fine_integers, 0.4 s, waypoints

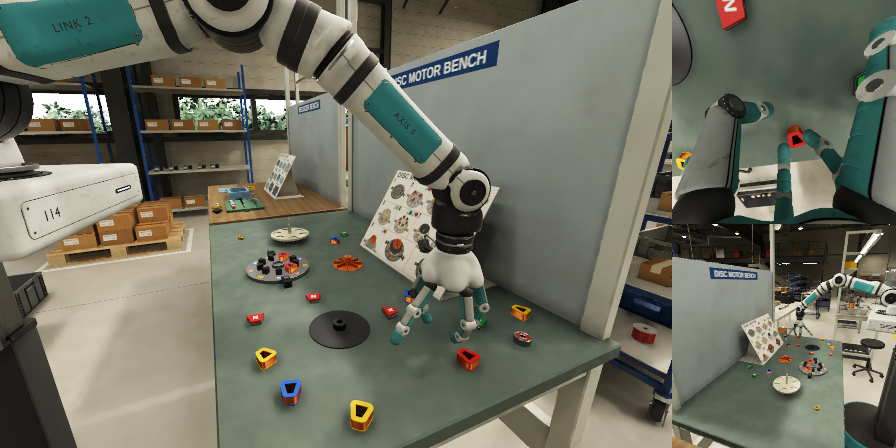R 725 -32 53, 0 1 -100, 60 -80 -1, 50, tips 0 -33 146, 112 -37 129, 19 27 146, -19 27 146, -113 -37 129. Base. Camera 441 -465 389, 18 94 -28, 98 -19 -1
72458,-3201,5312,-29721,-9991,14,5001,0,-3310,14615,11220,-3662,12940,1938,2665,14620,-1935,2669,14642,-11255,-3655,12922,0,0,0

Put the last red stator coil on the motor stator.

74548,-7717,4095,-30749,-6683,-16,5054,0,-3306,14619,11245,-3677,12915,1917,2638,14618,-1937,2680,14638,-11265,-3650,12914,0,0,0
